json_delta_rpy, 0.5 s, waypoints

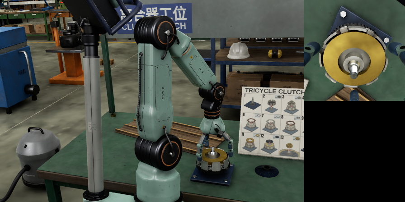R 219 -126 100, -1 0 -100, 0 100 0, 124, tips 0 -70 147, 60 35 147, -60 35 147. Base. Camera -992 -373 772, 87 35 -34, 35 -93 -7

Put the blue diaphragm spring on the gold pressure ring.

{"arm": {"position": {"x": 11.1, "y": -8.8, "z": 29.5}, "rotation": {"roll": 0.0, "pitch": 0.0, "yaw": -1.0}, "grip": 0.66, "thumb": {"thumb_x": 0.0, "thumb_y": 14.0, "thumb_z": 0.1}, "index": {"index_x": -14.7, "index_y": -8.8, "index_z": 0.0}, "middle": {"middle_x": 14.7, "middle_y": -8.8, "middle_z": 0.0}}}
